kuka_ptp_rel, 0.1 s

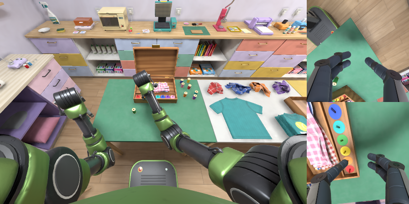R joints -33 31 95 -23 -92 -151, 592 55 922, 0 -1 -100, -100 8 0, 46, tips 0 -32 146, 12 31 147, -12 31 146. L joints 24 9 139 -16 -110 -167, 414 403 962, 0 0 -100, 67 74 0, 33, tips 0 26 145, 12 -25 146, -12 -24 146. Torso joints 538. Base. Head 0 55. Camera 106 2 1533, 57 0 -82, 0 -100 0

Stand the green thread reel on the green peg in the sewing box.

R: PTP_REL {A1 -1.75, A2 -0.31, A3 -0.09, A4 -0.94, A5 -0.25, A6 1.46}
R: GRIP(47.2)
L: GRIP(33.5)
